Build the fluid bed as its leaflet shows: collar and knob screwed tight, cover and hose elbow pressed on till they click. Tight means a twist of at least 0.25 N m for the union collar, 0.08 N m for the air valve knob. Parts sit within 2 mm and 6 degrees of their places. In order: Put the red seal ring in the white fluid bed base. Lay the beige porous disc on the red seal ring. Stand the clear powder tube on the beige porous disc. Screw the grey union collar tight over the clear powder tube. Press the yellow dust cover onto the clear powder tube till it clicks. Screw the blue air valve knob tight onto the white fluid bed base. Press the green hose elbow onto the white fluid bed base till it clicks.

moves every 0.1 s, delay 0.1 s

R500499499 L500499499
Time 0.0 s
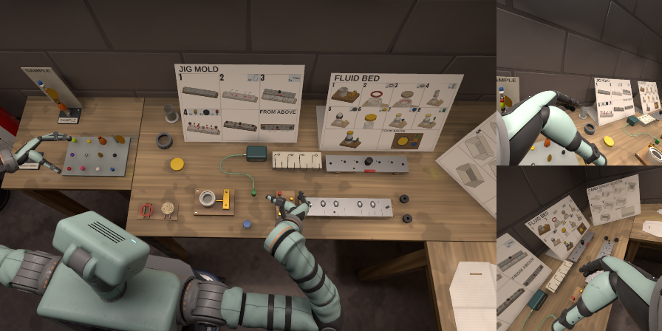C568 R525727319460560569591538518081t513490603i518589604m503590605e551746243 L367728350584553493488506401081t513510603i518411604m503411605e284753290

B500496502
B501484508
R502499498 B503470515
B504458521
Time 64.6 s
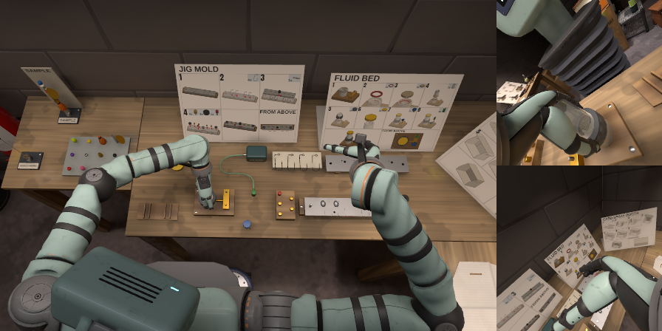C568 R554677334451560563587539531081t513490603i518589604m503590605e589681246 L465778334501600500489500599053t514493605i520428606m505427605e409713320

L500499498501551501500t501470494i499515499m500515497
L499499498501552501500m500516497
L499499498501551500500t500471494
L499499498501551500500t499472494m500514497
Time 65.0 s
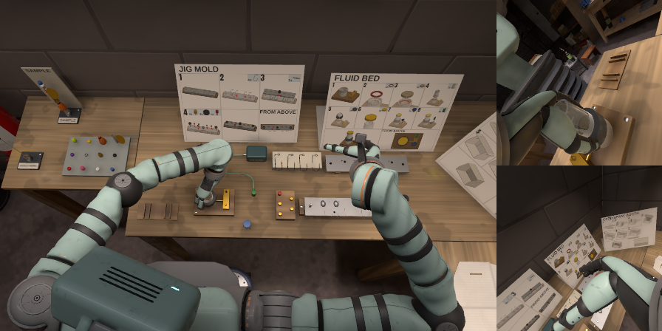C568 R554678334451560563587539531081t513490603i518589604m503590605e589681246 L465778334501600500562500579051t514492605i520428606m505428605e423711316

L499499499501551501500t499473495i499513499m500513498
L499499499501551501500t499475495i499512499m501512498e500497502
L499499498500551500500t499476496i499511499
L499499498500551500500t499477496
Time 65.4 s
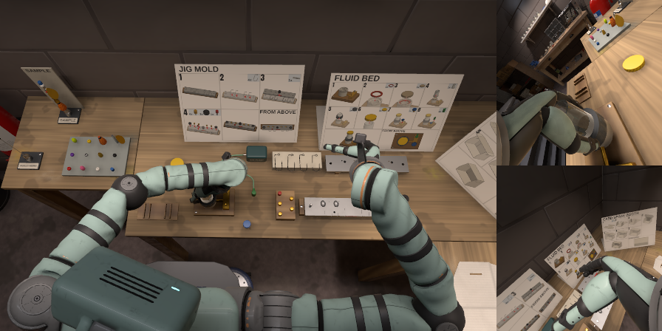C568 R554678334451560563587539531081t513490603i518589604m503590605e589681246 L465778334500600500599500513051t513492605i520429605m505428605e422711317

L499499498500550500500i499510499m500511498
L499499498500550500500
L499499498501537500500
L499499498501516499500
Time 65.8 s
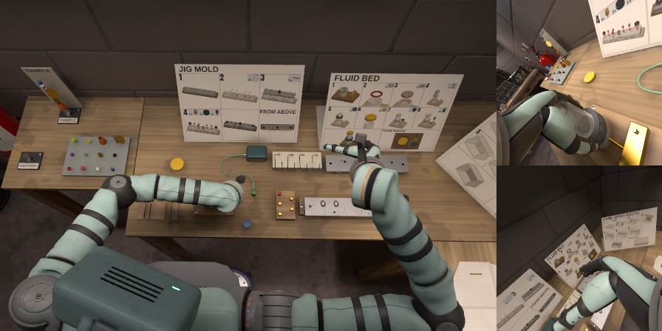C568 R554677334451560563587539531081t513490603i518589604m503590605e589681246 L465778334500600500582500442052t513492604i520428605m506428605e411720317

Lt499478497
L499499499500500500500
Lt499479497i499510500m500510499
Lt499490499i500505500m500505499
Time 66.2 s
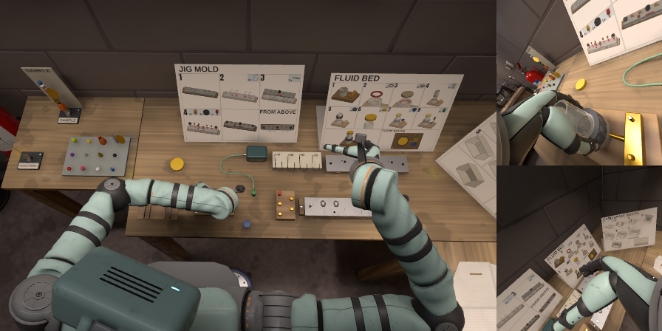C568 R554677334451560563587539531081t513490603i518589604m503590605e589681246 L465778334500600500577500436052t513492605i520428605m506428605e411720317

L498499499500501500500t501500500i500499500m500501500
Lt500501500m500499500
L499499499500499499500t500501500i500498500m500498500
L499499499500485499500t499501500i500498500m500497500
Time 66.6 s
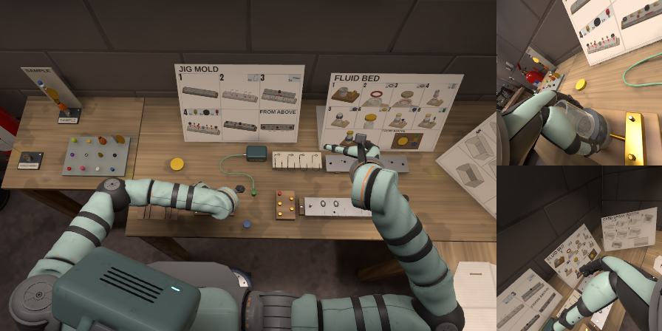C568 R554677334451560563587539531081t513490603i518589604m503590605e589681246 L465778334500600500577500436055t514495604i520427605m506427605e410721317

L499499499500463500500t500503500i500496500m500497500
L499498499500450500500t500510500i500492500m500492500
L500497500500447500500t500511499
L499498500499446500500t499505500i500496500m500496500
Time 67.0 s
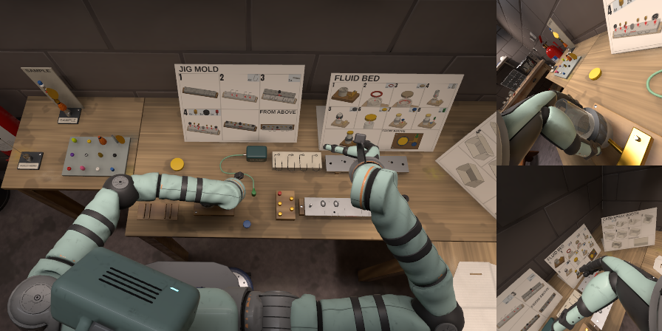C568 R554677334451560563587539531081t513490603i518589604m503590605e589681246 L465779334500600500599500488069t513502605i520420605m506420605e422711317

L498498499499446499500
L498498499500447499500t500498500
L498498499500447500500
L498498499500447500500t500499500
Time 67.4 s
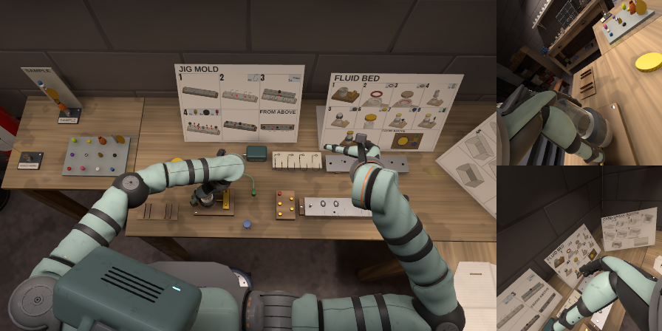C568 R554677334451560563587539531081t513490603i518589604m503590605e589681246 L465778334500600500576500565073t513504604i520418605m506418605e424709317

L498498499500447499500e474509507
L498499499500447499500
L498499499500447499500
L498499498499447499500
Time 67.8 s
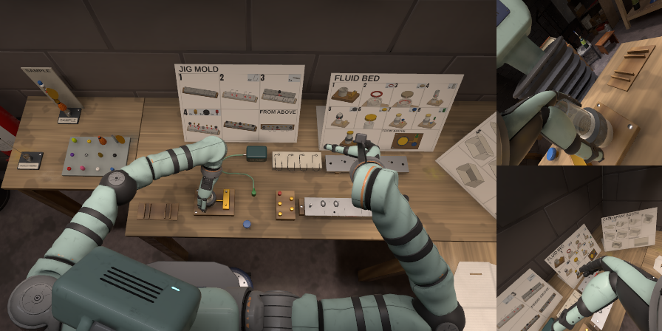C568 R554677334451560563587539531081t513490603i518589604m503590605e589681246 L465778334499600501503499600073t513503604i520418605m506418605e409712320

L498499498500447499500e448503505
L498500499500456499500
L498501499500471498500
L499501498500485498500
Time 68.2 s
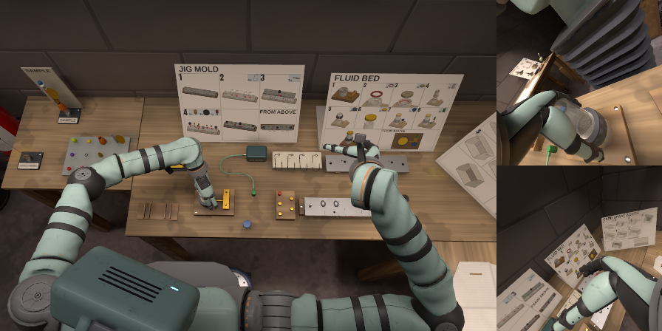C568 R554677334451560563587539531081t513490603i518589604m503590605e589681246 L465779334499600500436500577073t513503604i520418605m506418605e391713321

L499500498500495499500
hold
L499499499t500499500m500501500
Li500506500m500506500
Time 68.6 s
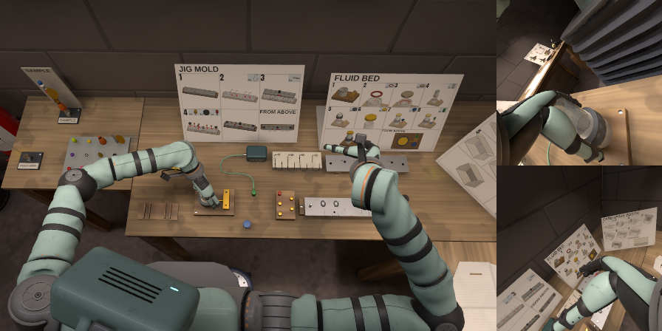C568 R554677334451560563587539531081t513490603i518589604m503590605e589681246 L465779334500600500430500571073t513503604i520418605m506418605e389714321

Li500511500m500512500
L499499499500514500500i500511500m500512500
L499499499500535500500t500493501i499500500m500501500
L499499499501548500500t500482501i499502501m500503500
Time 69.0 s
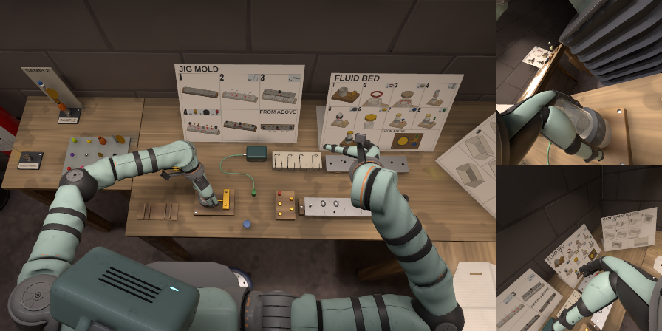C568 R554677333451560563587539531081t513490603i518589604m503590605e589681246 L465779334500600500443500582062t513502604i520427606m505427605e396714321

L499499500501552500500t501472498i499509500m500509498e553494496
L500499499501553501500t501475498i499512500m500514498
L500498498501553501500t500476496i499515498m500518496
L500498498501553501500t500476495
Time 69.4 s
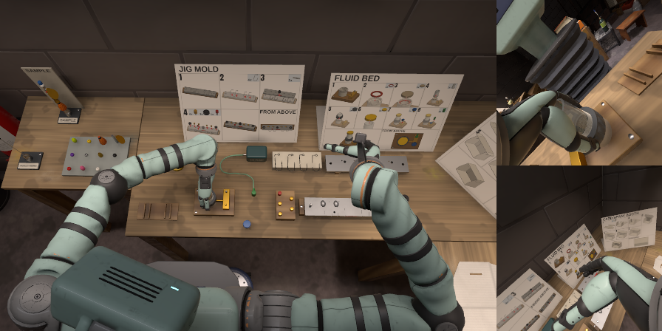C568 R554677334451561563587539531081t513490603i518589604m503590605e589681246 L465779334501600500518500598053t514493605i520427606m505427605e417713318

L499499498501553501500
L499498499502553501500t499475496
L500498499502554501500
L500498499502554500500t495474496i500513499m501515497e501495502
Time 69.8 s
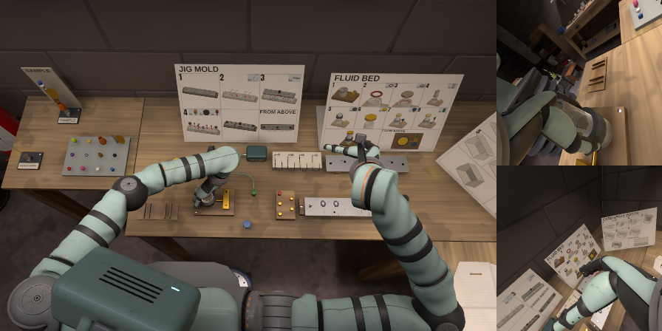C568 R554677333451560563587539531081t513490603i518589604m503590605e589681246 L465779334501600499583500555052t517493605i519428605m504429605e424713315

L499498499501553500500
L499498499501540500500t486476496i501514499
L500498498501519500500t482476495m503515497
Lt479479496i501510499m502514497
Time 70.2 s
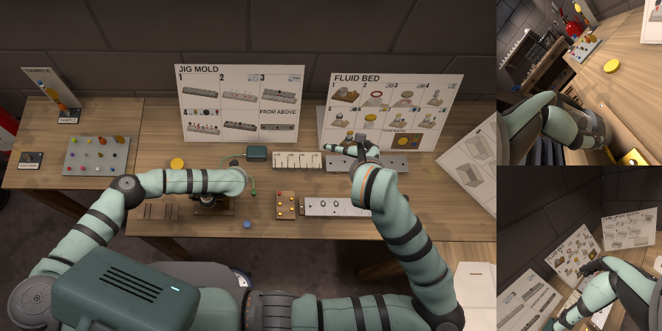C568 R554678334451561562587539531081t513490603i518589604m503590605e589681246 L465779335500600499600500495048t526490605i519430605m503430605e421713316

Lt478482496i501509499m503511498
L500498495501502499500t482484498i501507500m502510499
L500498495501501499500t493493500i500504500m501505499
Lt501500500i499500500m499500500
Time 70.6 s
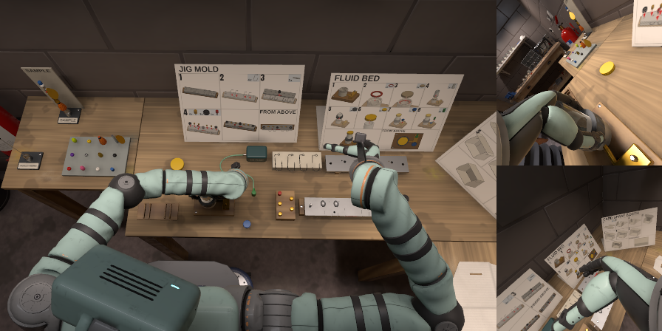C568 R554677334451560563587539531081t513490603i518589604m503590605e589681246 L465779335500600500600500494049t525490605i520430605m504429605e421712316

L500498496500500499500t500501500i499500500
L500497497500499499500t499502500i499499500m500499500
L500496497501498499500t498502500i500499500m500499500
L499496498501497499500t498503500i500498500m500498500
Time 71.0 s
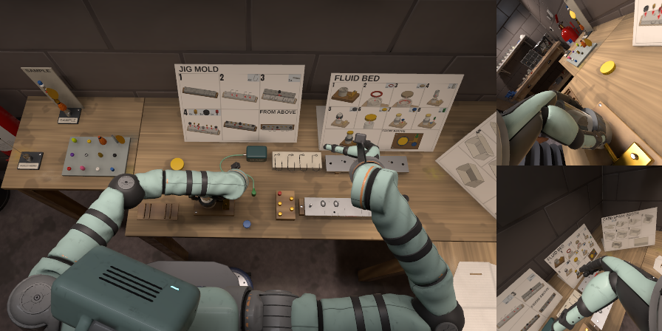C568 R554677333451560563587539531081t513490603i518589604m503590605e589681245 L465779334500600500600500495053t527492604i519427605m503427605e421712317

Lt494510500i500492500m501491500
L499498499500499500500t491510500i500490500m502491500
Lt490507500i500494500m502495500
Lt493503500i500499500
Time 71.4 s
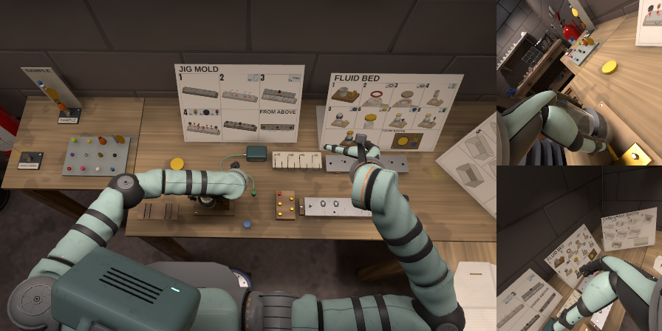C568 R554677333451560563587539531081t513490603i518589604m503590605e589681246 L465778334500600500600500497071t519501605i519418605m504418605e421711317

Lt495501500
hold
Ri501500500
Rm501500500
